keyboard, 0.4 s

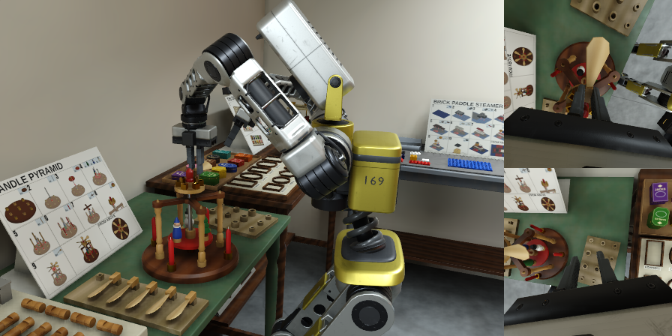R -65 358 1464, -48 88 3, 6 0 100, 33. L -146 386 1251, 2 100 4, 95 0 -32, 13. Base. Camera 642, 1 29 96, 100 -2 0

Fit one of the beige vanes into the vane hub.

L> f4 x13
